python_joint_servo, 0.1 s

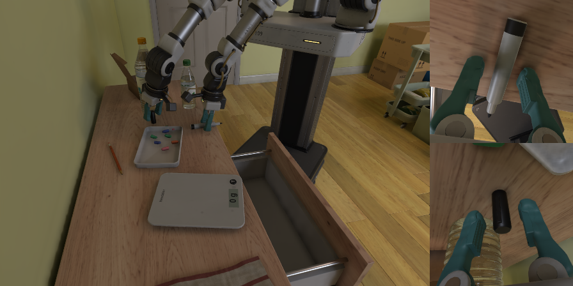R joints -9 77 -21 58 1 46 91, 585 -260 213, 1 -33 -94, 100 4 0, 34. L joints -26 71 8 71 -12 27 -3, 505 -100 193, 15 -12 -98, -65 -76 0, 34. Torso joints 557. Camera 1074 334 627, -66 -47 -58, -58 82 1
right.servo_j([-0.157, 1.352, -0.360, 1.009, 0.023, 0.809, 1.593])
right.gripper.move(0.034)
left.servo_j([-0.458, 1.240, 0.142, 1.245, -0.208, 0.477, -0.047])
left.gripper.move(0.034)
torso.move(0.557)

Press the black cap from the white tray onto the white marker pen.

right.servo_j([-0.158, 1.352, -0.362, 1.008, 0.022, 0.810, 1.594])
right.gripper.move(0.000)
left.gripper.move(0.000)
